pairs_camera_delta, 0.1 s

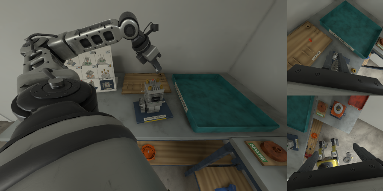R 370 59 -34, 0 74 67, 60 53 -59, 110. L 66 -136 457, 54 41 74, 48 57 -67, 18. Base. Head 53 42. Camera 442, 0 -74 -67

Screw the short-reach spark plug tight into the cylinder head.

R: position x=+0 y=+0 z=+0 rotation rx=+0.0 ry=+0.0 rz=+0.0 | L: position x=-13 y=+25 z=-41 rotation rx=+1.7 ry=+8.9 rz=+3.6 grip=-8 | base forward=+0 left=+0 turn_left=+0.0
